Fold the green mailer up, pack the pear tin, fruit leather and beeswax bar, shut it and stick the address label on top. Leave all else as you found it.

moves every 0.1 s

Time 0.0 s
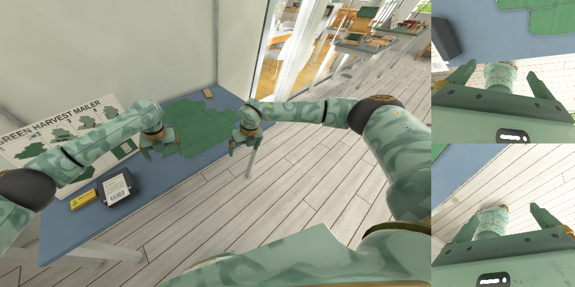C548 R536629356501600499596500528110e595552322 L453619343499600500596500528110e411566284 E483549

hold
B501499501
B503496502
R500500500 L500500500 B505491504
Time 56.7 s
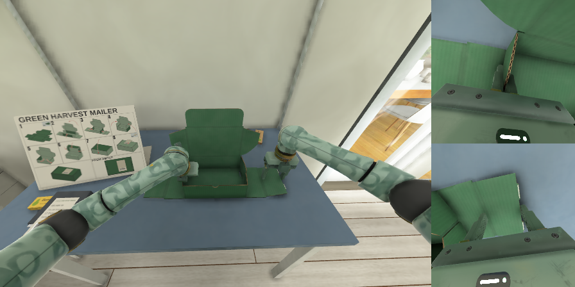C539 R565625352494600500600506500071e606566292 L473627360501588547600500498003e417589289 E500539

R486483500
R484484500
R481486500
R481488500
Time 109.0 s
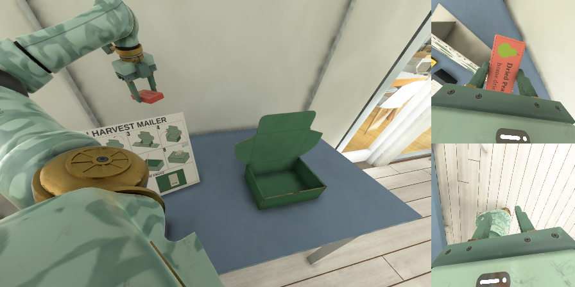C539 R599599226512599509557501418050e606552151 L444548383499598521562484577058e401521321 E554539

L550499460498533498500e500506504
L549501460498533498500e503506508
L549504460498531499500e507507514
L549509461498530500500e511507519
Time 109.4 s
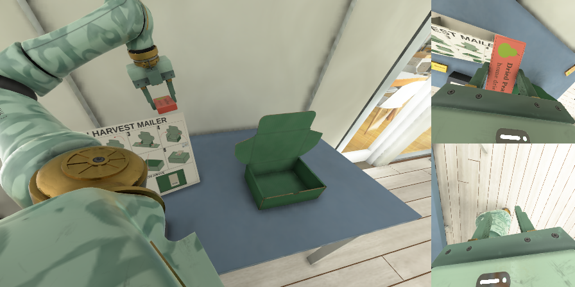C539 R599600226512599509557501418050e606552151 L464549367509598518590484541058e402524324 E554539

L548515462498528501500e515509524
L546521463497525501500e520512529
L544524464497523502500e525514533
L544526465498523503500e533515537
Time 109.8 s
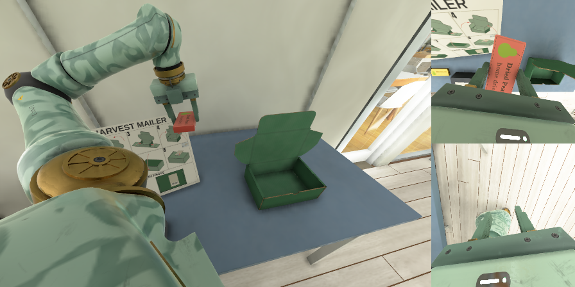C539 R599599226512599509557501418050e606552151 L484557352512599512599487506058e410528335 E554539

L544526465498522503500e541523541
L545527467498520502500
L547527471499516502500e564539541
L548527474501511502500e569533533
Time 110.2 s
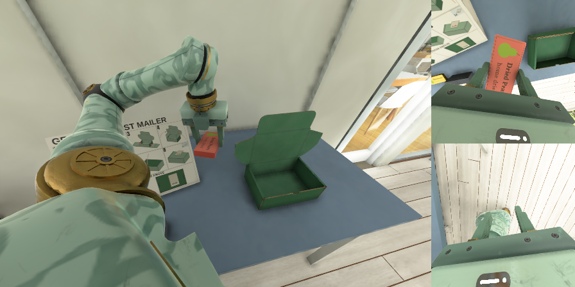C539 R599599226512599509557501418050e606552151 L502568338510599507597492479058e432540353 E554539

L550526479503505502500e566518524
L550526483503499501500e564506514
L551527487504494501500e561498509
L551528490505490501500e560493504
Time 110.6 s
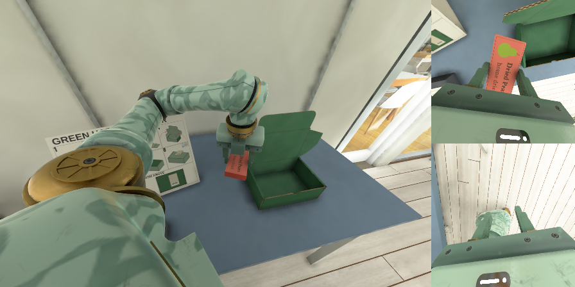C539 R599599226512599509557501418050e606552151 L524580331506599512597497478058e460545360 E554539

L552528493505488501500e558490500
L551528497505488500500e555496495
L546527506505486500500
L541526514505484500500
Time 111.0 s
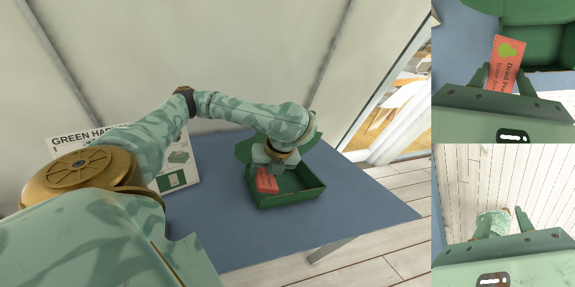C539 R599600226512599509557501418050e606552151 L545592330500598521600501496058e484543358 E554539

L536525521504483499500
L531524523504484499500
L518515517503489499500
L506505507
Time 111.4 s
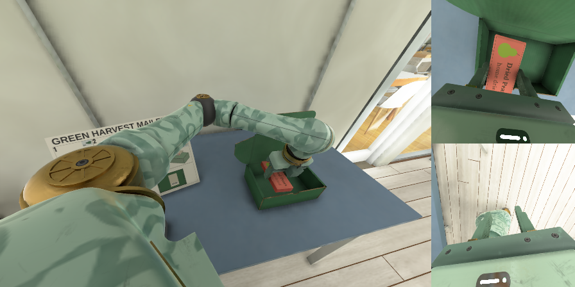C539 R599600226512599509557501418050e606552151 L557601338495597526599501517058e494547354 E554539

hold
hold
hold
hold
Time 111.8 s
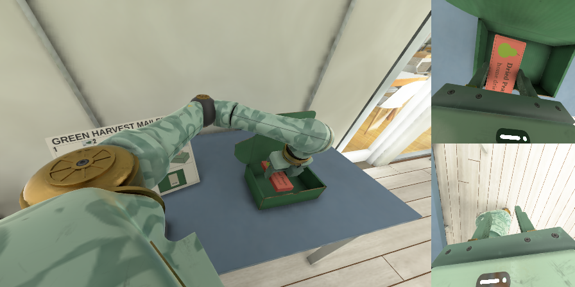C539 R599599226512599509557501418050e606552151 L557601339495596526598500518058e494547355 E554539

hold
hold
hold
L500511506500499497500
L500524512501499495500
